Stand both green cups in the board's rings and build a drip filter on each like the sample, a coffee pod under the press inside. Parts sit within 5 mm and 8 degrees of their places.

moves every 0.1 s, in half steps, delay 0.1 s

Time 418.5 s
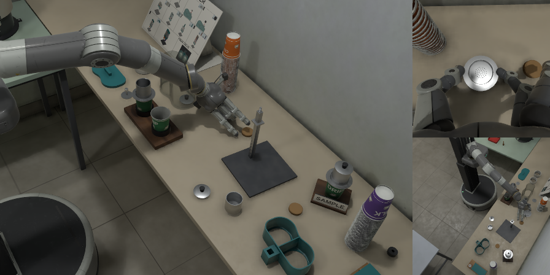C546 R538797573558576529546499411070t500451676i530625657m500544678r470625657e438682505

Rm500495500
Rm500495500
Rm500495500
Rt500501500m500498500
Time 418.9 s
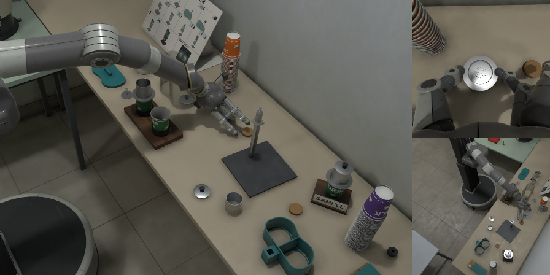C546 R538797573558576529546499411067t500451676i530625657m500541678r470625657e438681505

Rt500505500i500496504m500494499r500496504
R498492497i500493506r500493506
R496472489i500493506r500493506
R491446477500498500500t500505499i500493506m500494499r500492506e493452467
R477428465t500505499i500492506m500495499r500492506
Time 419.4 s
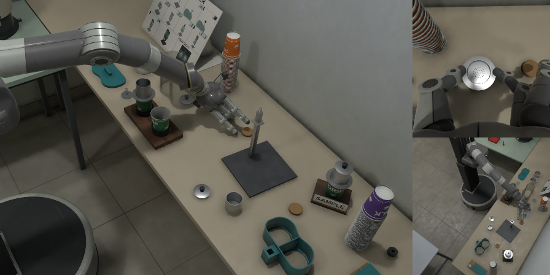C546 R537794572558576529546499411058t500454676i530619662m500536677r470619662e438679504

R461422456500496500500i500494504m500495500r500492506
R458438464t500504500i500509492m500497501r500510492
R475472480501498502500t500504501m500498501
R493498495499498503500t500504501m500497501
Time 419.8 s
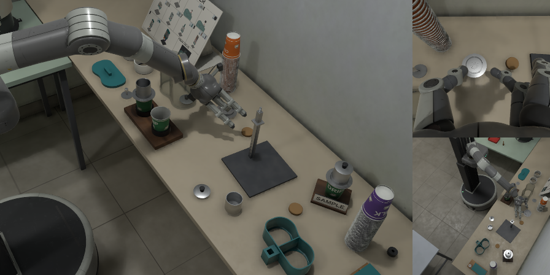C546 R531779564558576530548499412048t500459675i530614665m500530677r470614666e434662494

Rt500504500m500496500
Rt500505500m500495500
Rt500505500i500501499m500495500r500501499
Rt500505500m500495500
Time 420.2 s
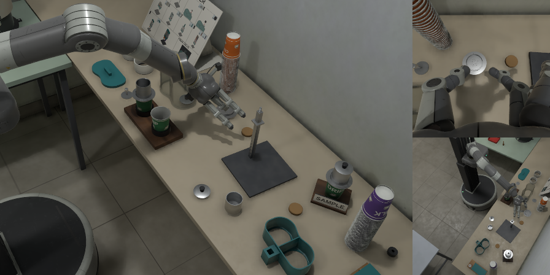C546 R530779563557577531548499413040t500464676i530624657m500527678r470624658e433661494

Rt500505500m500495500
Rt500505500m500495500
Rt500504500m500495500
Rt500504500m500495500
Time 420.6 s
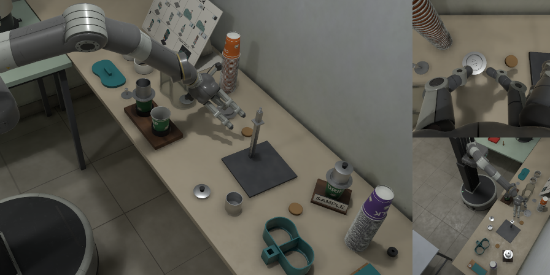C546 R530779563557577531549499413028t500469676i530625657m500521678r470625657e433661494

Rt500504500m500495500
Rt500504500m500495500
Rt500504500m500495500
Rt500504500m500495500
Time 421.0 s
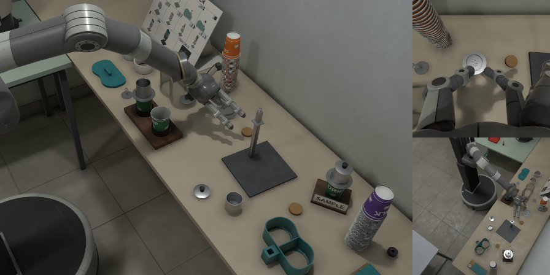C546 R530779563557577531549499413018t500474676i530625657m500515678r470625657e433661494

Rt500504500m500495500
Rt500504500m500495500
Rt500504500
Rt500504500
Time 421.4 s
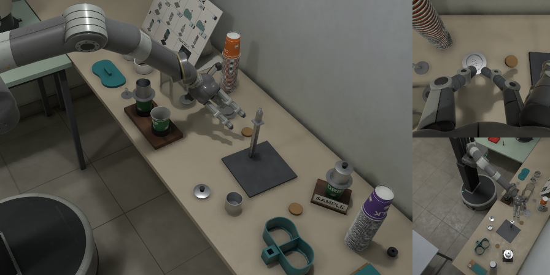C546 R530779563557577531549499413009t500478676i530625657m500510678r470625657e433661494

Rt500504500
R507504508t500496500m500514500
R519510521500502500500t500486500m500523500
R526522533500504500500t500478500m500529500
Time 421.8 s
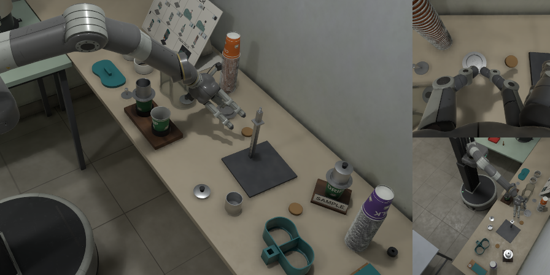C546 R530779563557577531549499413005t500481676i530625657m500510678r470625657e433661495

R525536536500504500500t500474500m500529500
R522540534500504500500t500480500
R515532526
R509520516
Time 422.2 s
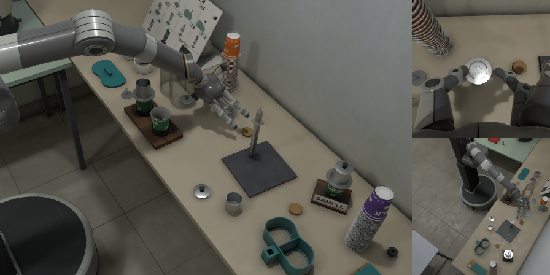C546 R535786571557577529546500411063t500456676i530625657m500543678r470625657e436671503

R504508507
hold
hold
R500520500499500498500
